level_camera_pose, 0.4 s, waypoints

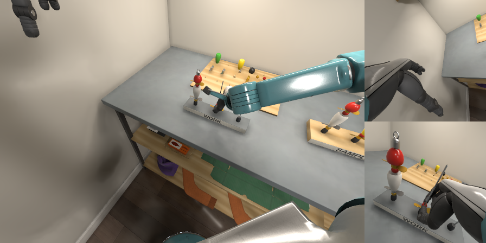R 133 424 425, -30 93 23, 50 -5 86, 2, tips 18 33 107, 19 57 109, 7 44 66. L -224 80 290, -14 99 -1, 27 2 -96, 96, tips 15 12 123, 21 -106 124, 4 -106 125. Base. Head -19 50. Camera 1325, 0 77 64, 100 0 0
R533606356470593523550495586002t500500500i500500500m500500500 L444520323486599499527502404096t500500500i500500500m500500500 B500500500 E500500

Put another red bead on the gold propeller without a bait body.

R534603356470593523550495586007t500497500i500503500 E501500
